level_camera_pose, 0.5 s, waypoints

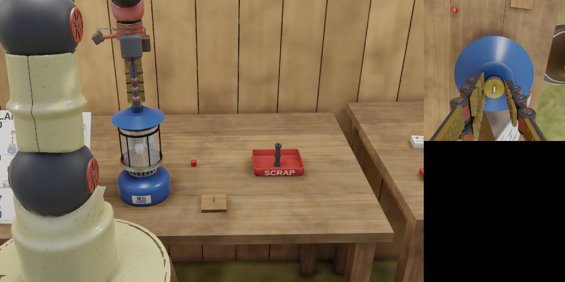R -206 526 1205, 0 100 0, 15 0 -99, 28. Base. Camera 825, -1 48 88, 100 1 0
R449632551500600500515500401028 B500500500

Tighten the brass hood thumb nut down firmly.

R449631552500600500419500442019
